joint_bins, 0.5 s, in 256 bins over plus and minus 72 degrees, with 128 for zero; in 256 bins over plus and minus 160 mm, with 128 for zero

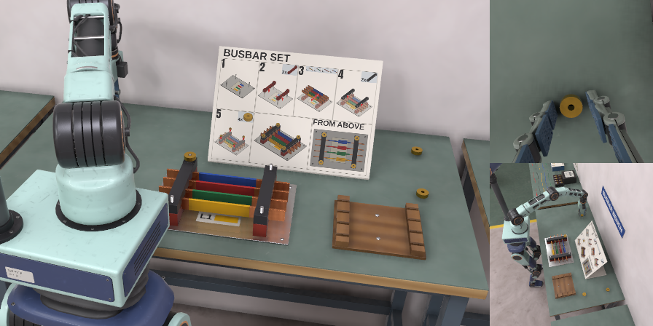R joints -25 70 -1 49 1 61 108, 644 278 24, 0 0 -100, 99 11 0, 44. Torso joints 430. Base. Camera -726 -442 860, 81 19 -55, 25 -97 3

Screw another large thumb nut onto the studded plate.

128 128 128 128 128 128 128 32 128 128 128 128
